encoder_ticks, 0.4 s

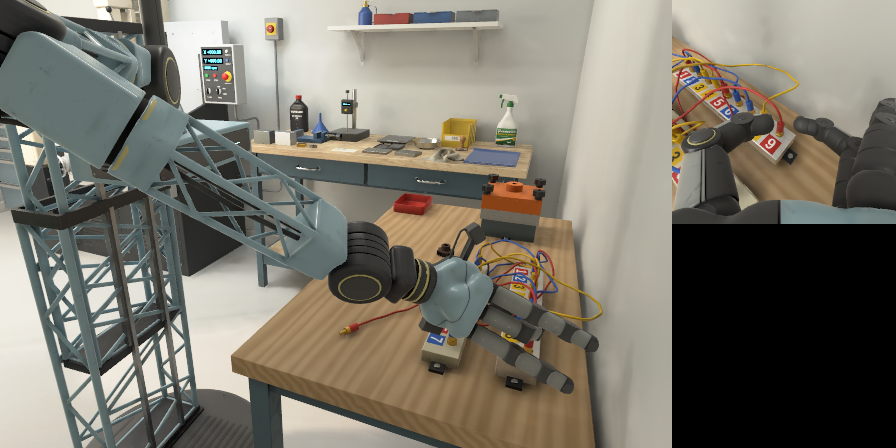R joints 68 80 55 109 121 14 -120, 821 -121 987, 79 46 -40, 51 -86 3, 23, tips 0 -25 158, 30 121 160, 0 22 160, -30 123 159. Torso joints 665. Base. Camera 752 -766 1350, -31 88 -35, 94 33 0
2818,2958,2678,3286,3427,2212,680,23,0,-25,158,30,121,160,0,22,160,-30,123,159,665,0,0,2048

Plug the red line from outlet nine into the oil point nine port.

2825,2956,2683,3290,3420,2207,685,23,0,-25,158,30,126,156,0,22,160,-30,125,157,665,0,0,2048
